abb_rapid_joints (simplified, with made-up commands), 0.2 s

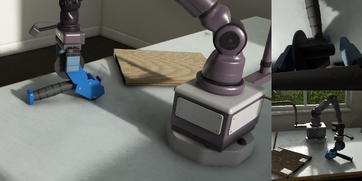R joints -32 49 -22 88 22 48 116, 450 136 871, 0 0 -100, 91 -42 0, 94. Camera -472 967 1346, 56 -72 -41, -76 -65 10
MoveAbsJ [-32.0,48.6,-22.2,87.9,22.4,47.9,116.4], v10, fine, tool0;
g_MoveTo 94.0;

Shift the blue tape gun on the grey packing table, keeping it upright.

g_MoveTo 54.0;
